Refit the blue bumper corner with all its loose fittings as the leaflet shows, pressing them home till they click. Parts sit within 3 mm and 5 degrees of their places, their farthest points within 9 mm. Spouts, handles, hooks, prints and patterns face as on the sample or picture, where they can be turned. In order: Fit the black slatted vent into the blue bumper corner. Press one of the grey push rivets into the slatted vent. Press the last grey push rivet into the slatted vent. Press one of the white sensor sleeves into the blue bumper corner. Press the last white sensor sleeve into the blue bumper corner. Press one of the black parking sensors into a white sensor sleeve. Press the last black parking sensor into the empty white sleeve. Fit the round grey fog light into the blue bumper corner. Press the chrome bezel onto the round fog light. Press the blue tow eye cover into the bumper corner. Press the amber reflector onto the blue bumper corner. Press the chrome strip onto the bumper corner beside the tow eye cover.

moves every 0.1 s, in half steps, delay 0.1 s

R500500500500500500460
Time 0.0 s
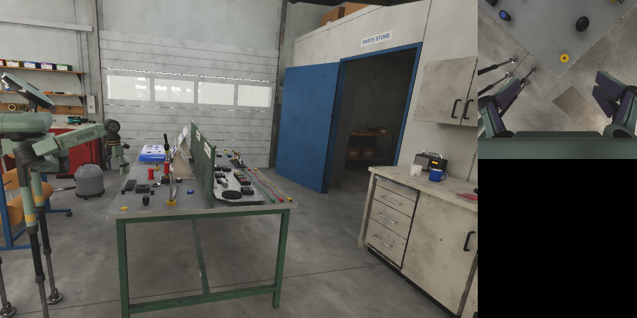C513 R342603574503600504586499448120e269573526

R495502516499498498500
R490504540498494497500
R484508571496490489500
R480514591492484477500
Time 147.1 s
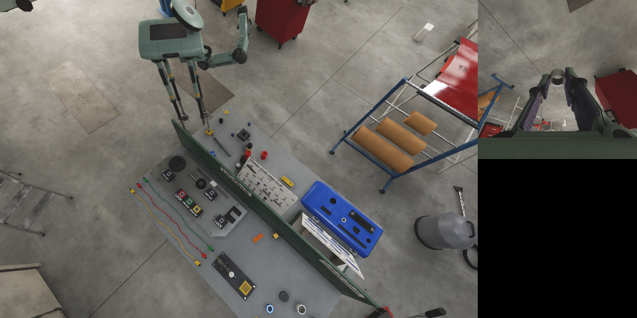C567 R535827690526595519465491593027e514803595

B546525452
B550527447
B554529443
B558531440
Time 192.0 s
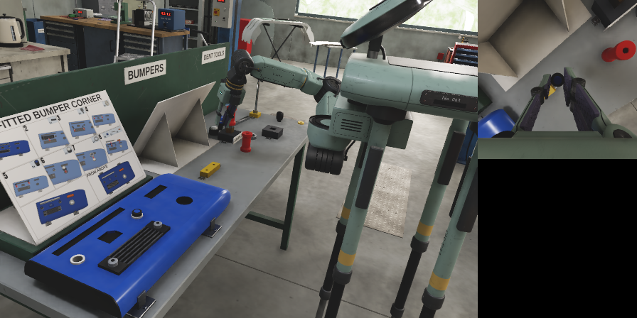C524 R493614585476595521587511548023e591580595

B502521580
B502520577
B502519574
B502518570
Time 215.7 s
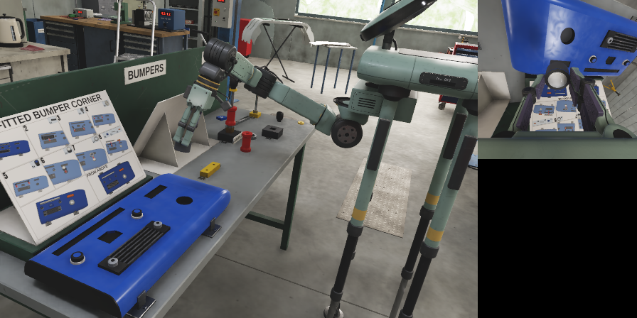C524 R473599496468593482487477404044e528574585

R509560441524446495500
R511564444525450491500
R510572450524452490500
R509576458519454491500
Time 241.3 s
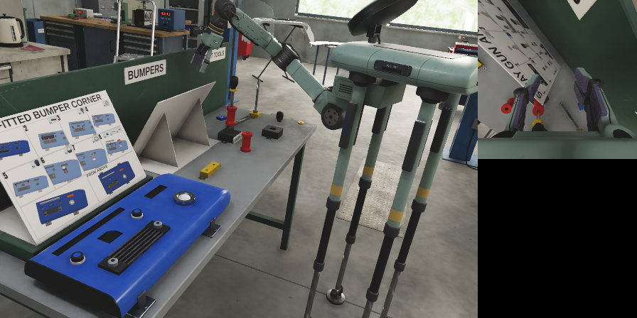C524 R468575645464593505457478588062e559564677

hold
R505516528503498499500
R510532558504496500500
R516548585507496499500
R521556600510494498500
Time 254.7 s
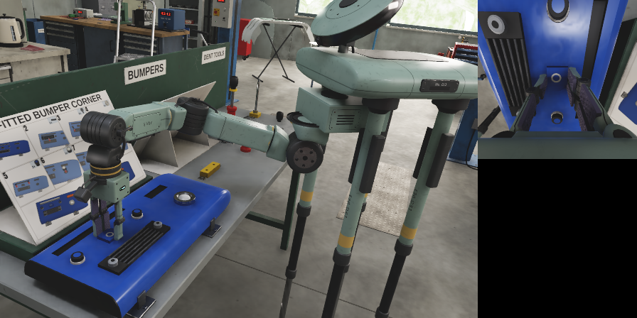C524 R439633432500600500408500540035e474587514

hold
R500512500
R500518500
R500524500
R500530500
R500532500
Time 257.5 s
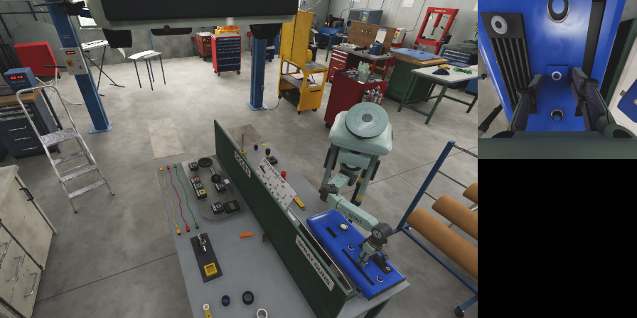C536 R675798433500600500408500460052e639754515

R510432562467514504500e437468579
R512440585456518503500e424470605
R515450603460520502500
R514462612477520496500
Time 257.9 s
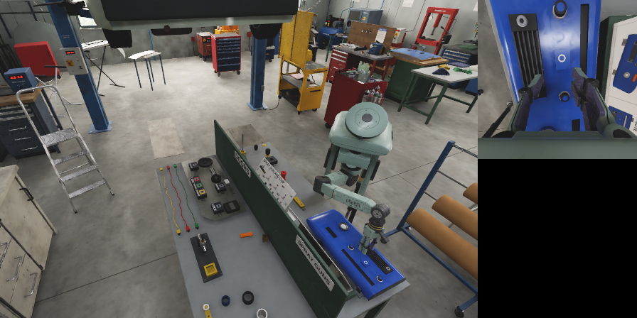C536 R677784445496597478405489470052e628747530

R515472616493520492500
R513476621502522493500
R511480622506520493500
R509484622508518493500
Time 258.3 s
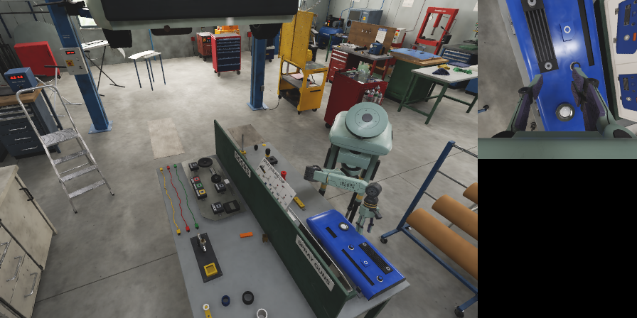C536 R680777469495594467402489486052e619742549

R509488610508516493500
R507490593507512495500
R505494564506508498500e490504531
R500498530504504499500e495506510
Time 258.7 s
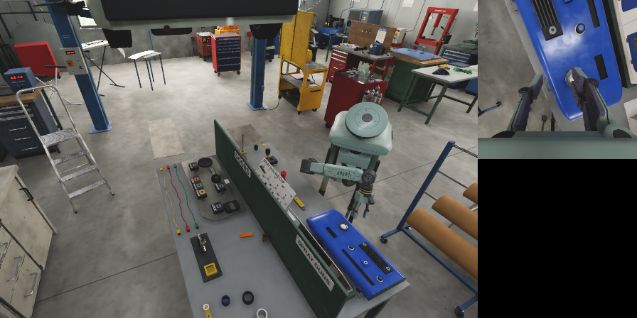C536 R682774493495595471400494497052e616740563

hold
hold
hold
B500500499
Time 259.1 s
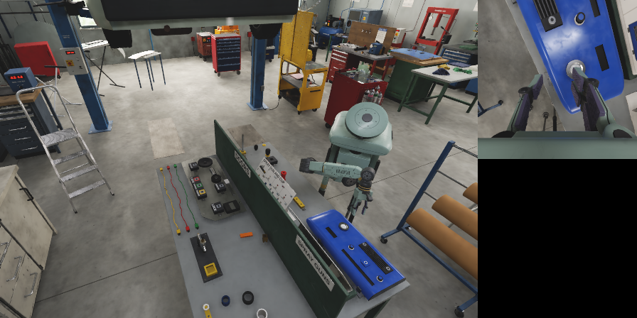C536 R682774496495596472400494498052e615741565

B499499495
B499498490
B498498485
B498497481
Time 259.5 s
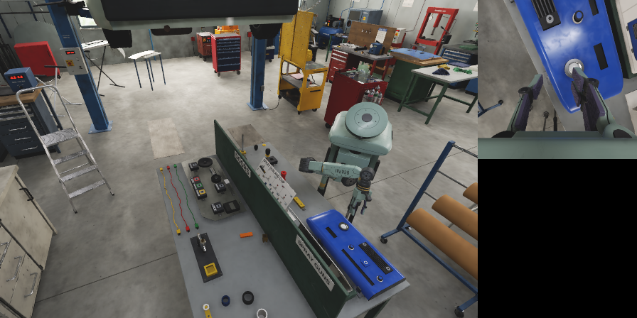C536 R680774497494596472400494500052e614741566

B497496476
B497496471
B496495465
B496494461
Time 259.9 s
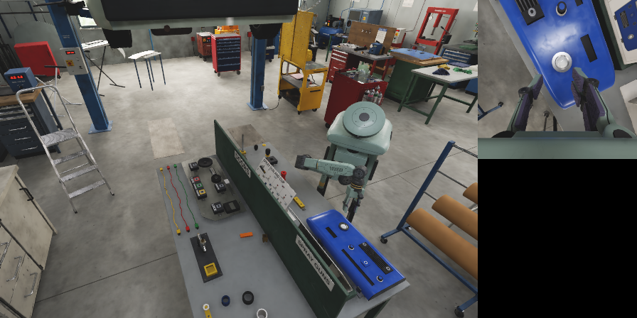C536 R670774502493596473400494507052e609741576

B495494457
B495493453
B494493448
B494492445
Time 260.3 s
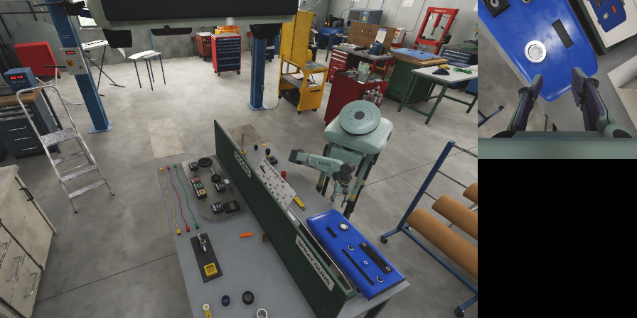C536 R653774513489596474402494519052e601741593

B493491440
B493491436
B492491433
B492490430
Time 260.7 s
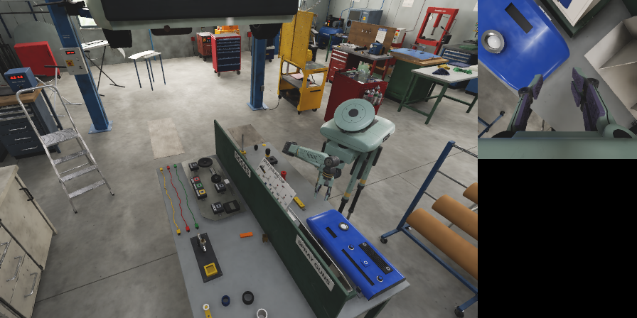C536 R631774531485596476407494536052e595741619

B491489427
B491489425
B491489422
B491489419
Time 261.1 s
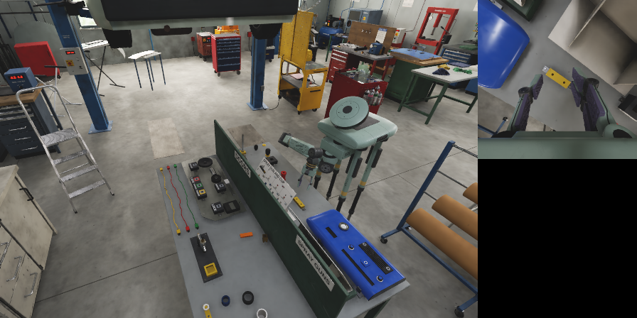C536 R610774557480596480416494555052e593741651

B490489418
B490488417
B490488417
B490488415
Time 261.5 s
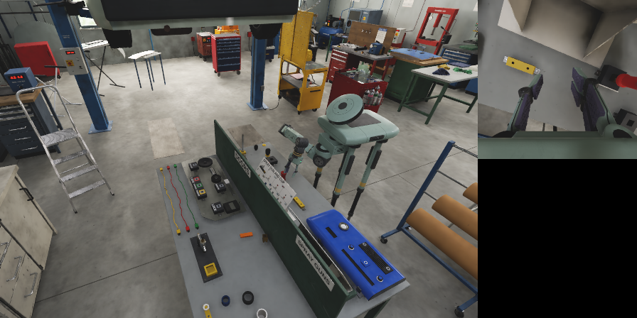C536 R593774592476596485432494573052e599741687

B490488414
B490488412
B490488414
B490488416
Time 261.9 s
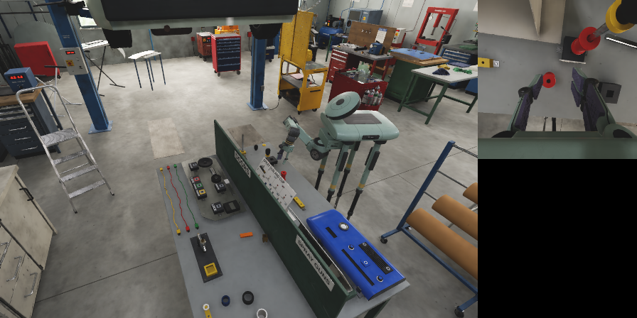C536 R585774632473596492453494588052e615741723

B490488414
B490488416
B490488415
B490488417
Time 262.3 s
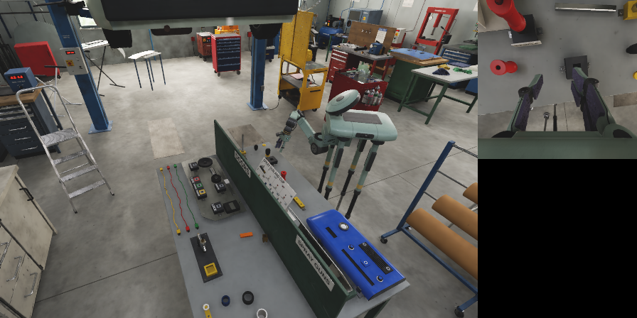C536 R587774672472596499476494597052e639741753

B491489419
B491489421
B491489424
B491489428
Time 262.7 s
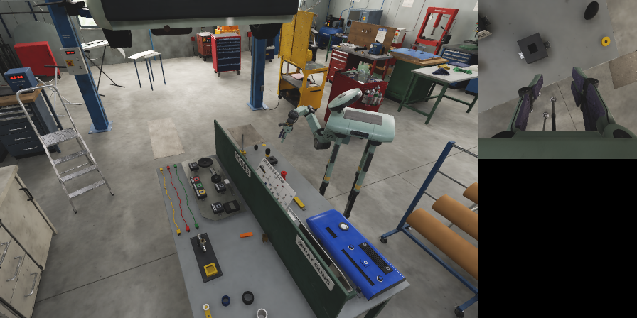C536 R599774710472596505500494600052e668741775

B492490431
B492491432
B493491434
B493491438
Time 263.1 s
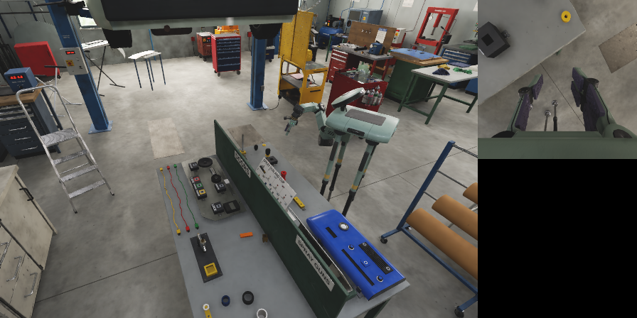C536 R615774738474596511521495598052e697741788

B494491442
B494492446
B494493451
B495494455
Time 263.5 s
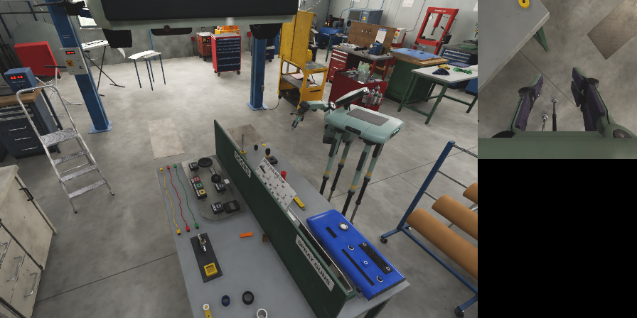C536 R634774759476596515537494593052e723741795

B496494460
B496495464
B496495469
B497496474
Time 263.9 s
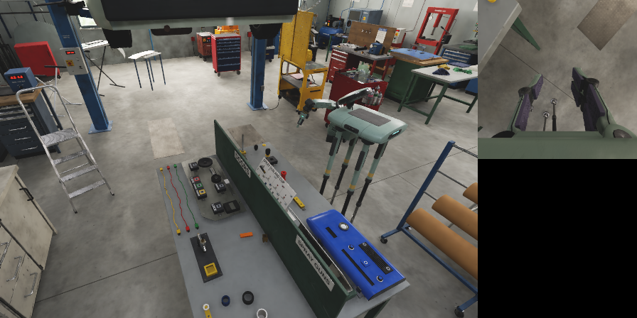C536 R649774772478596518549494587052e741741796

B498497478
B498498483
B499498489
B499499494
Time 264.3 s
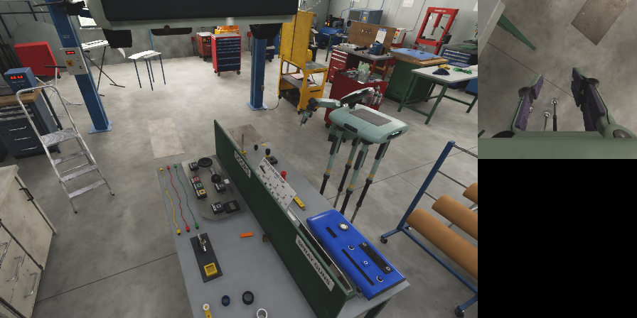C536 R657774778480596520554494584052e751741796

B500499498
B502499502
B506497505
B509494507
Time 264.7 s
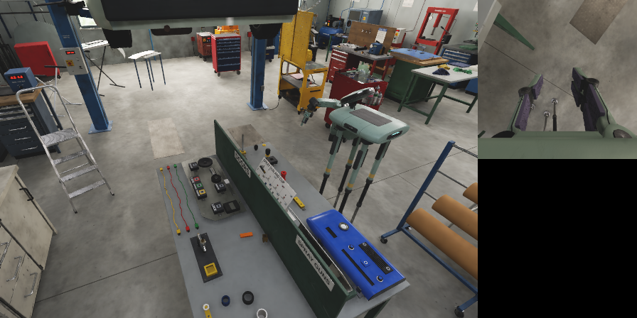C536 R659774779480596520555494583052e753741796

B513492509
B516491512
B519489515
B522487517
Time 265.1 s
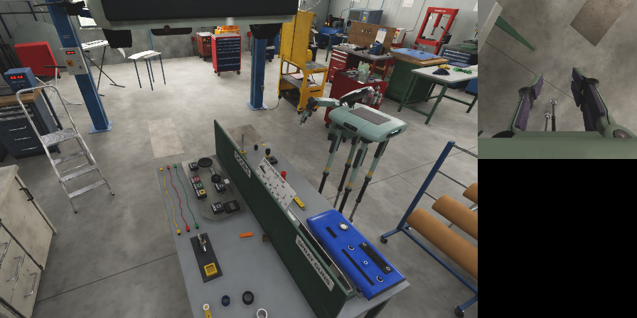C536 R656774783479596519553494585052e750741802

B525485519
B527484521
B530482524
B534480527
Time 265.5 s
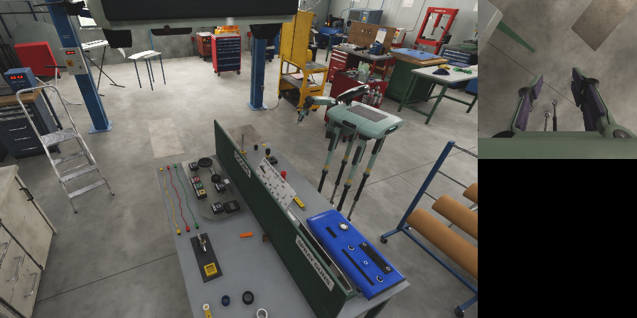C536 R650774789478596518548494588052e742741814

B537478529
B540477531
B542476533
B544475534
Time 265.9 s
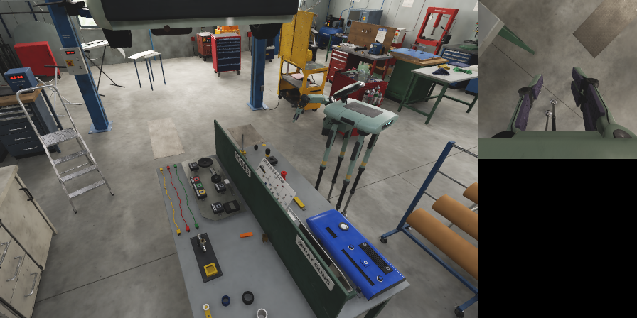C536 R641774799477596516540494591052e731741831

B547473536
B550471538
B552470540
B553470541
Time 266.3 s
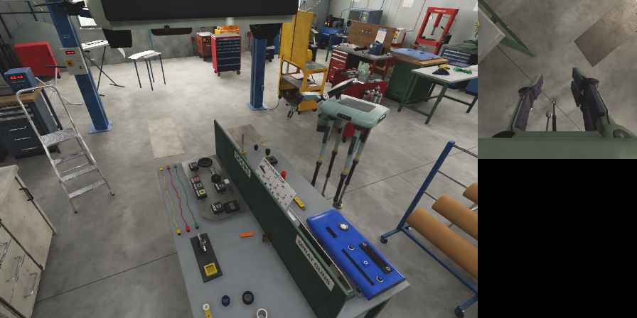C536 R627774809475596514530494595052e713741851

B556469543
B557468544
B560467546
B562466548
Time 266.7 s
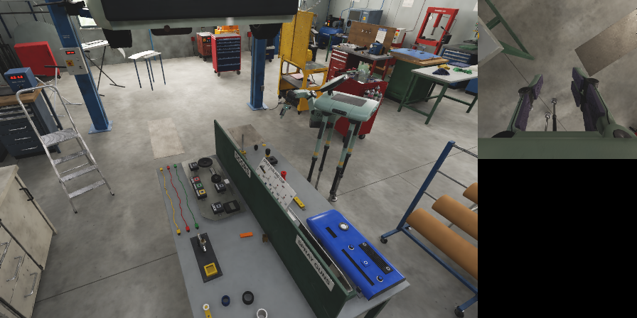C536 R610774820474596511518494598052e691741872

B563465549
B565464550
B564464549
B567463551
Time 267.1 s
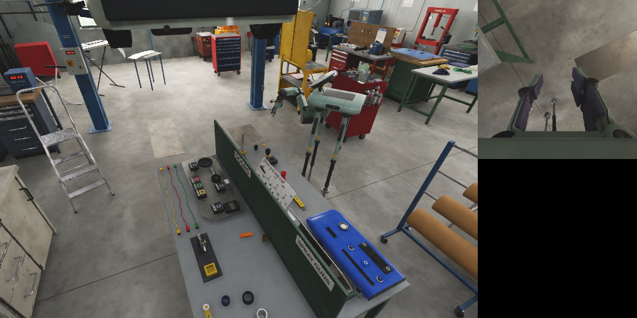C536 R590774829473596507504494600052e662741892

B567463552
B567463552
B569462553
B568462552
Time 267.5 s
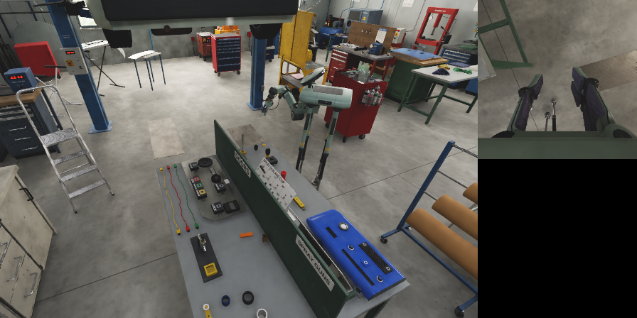C536 R566774835472596503489494599052e628741909

B568462552
B568463552
B568463552
B569462553
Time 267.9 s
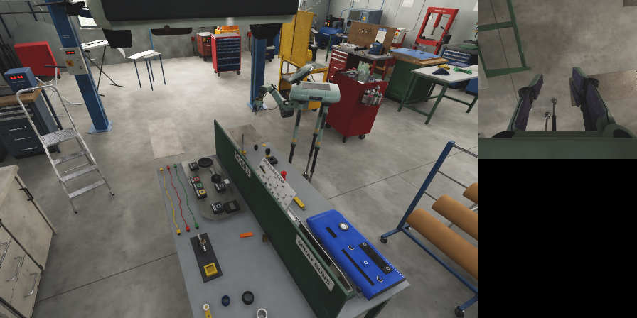C536 R542774839472596498474494596052e591741920

B569462553
B566463551
B567463551
B564464549
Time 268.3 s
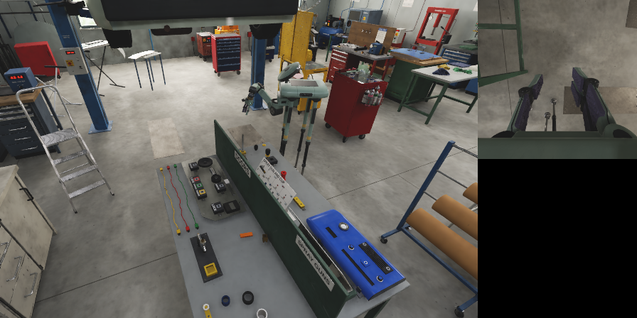C536 R517774838472596494459494591052e553741926

B563465549
B564464550
B562465548
B559467545
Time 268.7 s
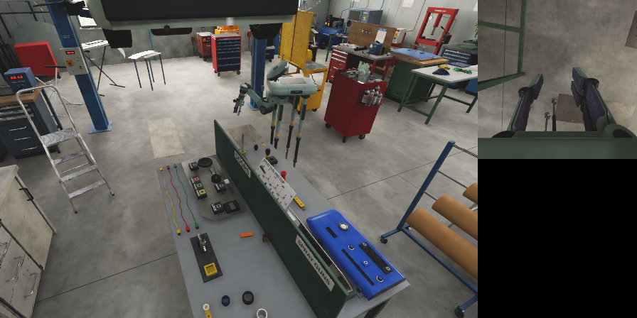C536 R494774833474596490446494584052e517741926

B559467545
B557468544
B555469543
B553470541
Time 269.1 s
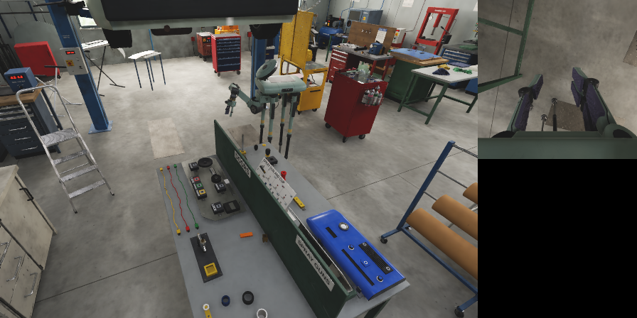C536 R474774827475596486436494576052e484741922

B550472538
B548473536
B545474535
B543475534
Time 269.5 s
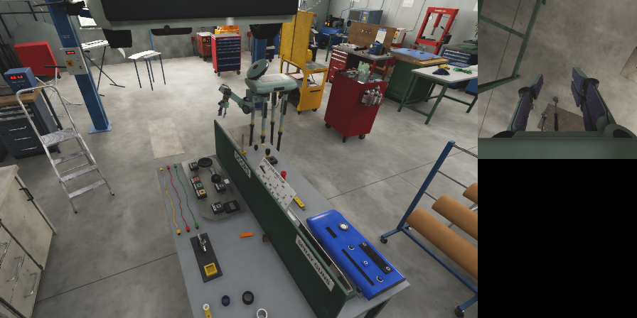C536 R457774819477596484427494568052e457741914

B540477531
B537479528
B534480526
B532481525
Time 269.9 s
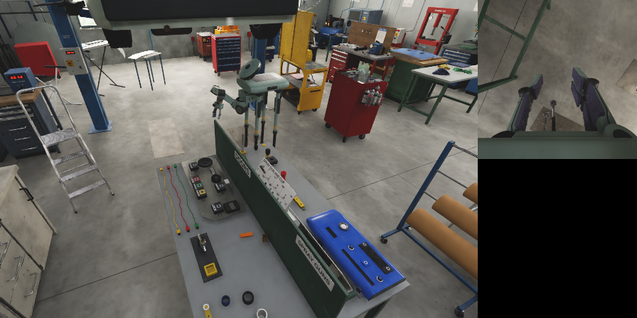C536 R444774811479596482421494561052e435741906

B528483523
B526485521
B522487518
B520488515
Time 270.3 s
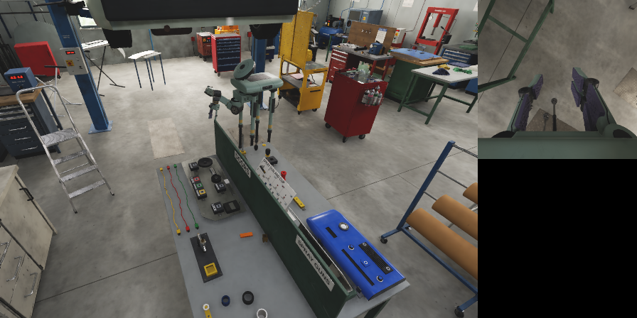C536 R436774804480596480417494556052e420741898

B516490512
B513492510
B510494508
B507496505
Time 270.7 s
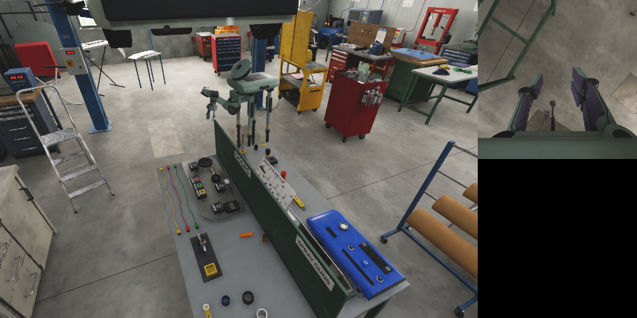C536 R431774800481596479415494552052e411741894

B503498503
B501499501
B503499501
B507498501
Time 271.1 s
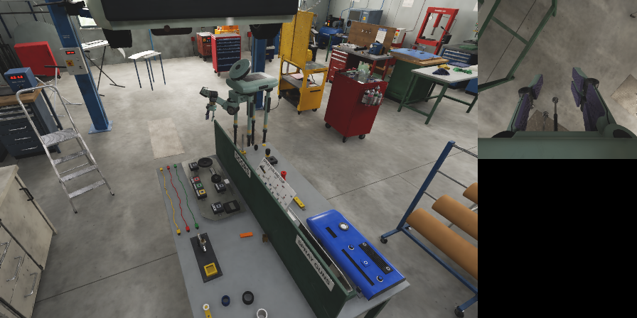C536 R430774799481596479414494551052e409741893

B512496502
B516495504
B519493505
B522492505
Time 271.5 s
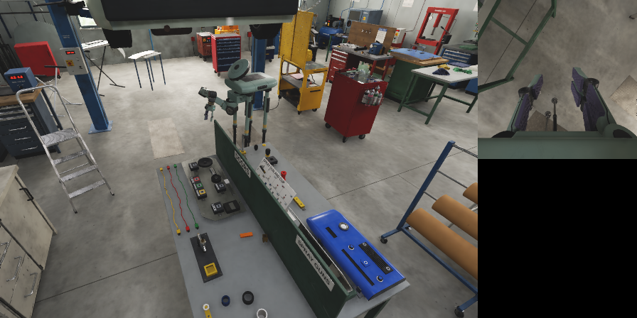C536 R426774798481596479414494551052e405741891

B526491506
B529491507
B532490507
B535488508
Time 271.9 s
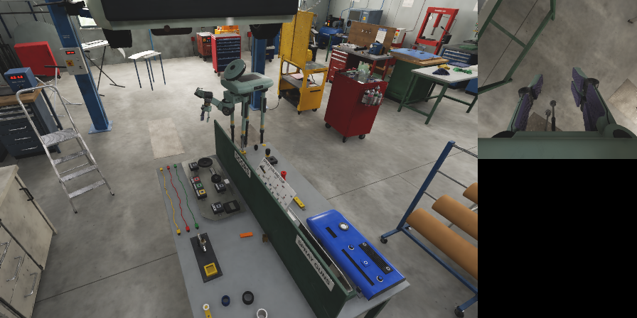C536 R417774793481596479413494549052e394741886

B540487509
B542486510
B546485511
B549484511
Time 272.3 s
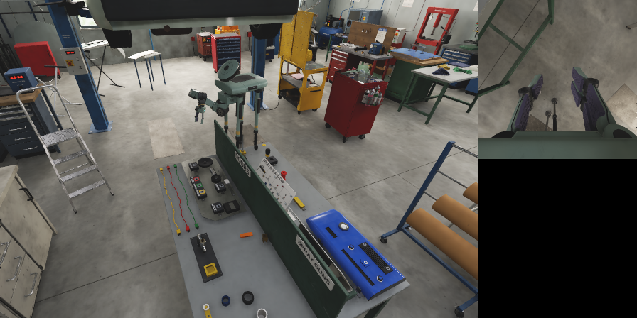C536 R403774786482596478412494547052e378741878

B551484511
B553483512
B557482514
B559481514
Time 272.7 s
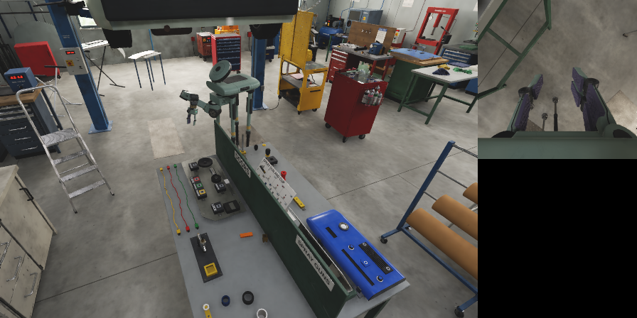C536 R385774776483596478410494544052e356741867

B562480514
B563480514
B565479515
B567478516
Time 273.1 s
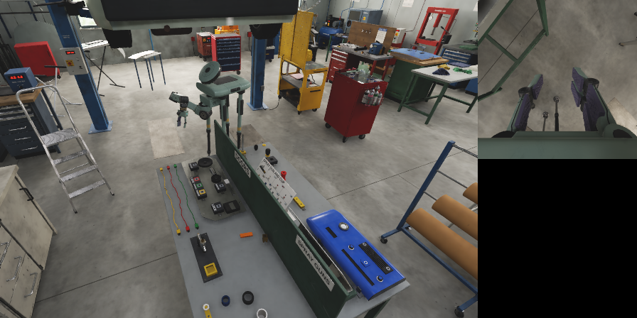C536 R364774763484596477409494540052e331741853

B569478516
B571477517
B571477517
B572477517
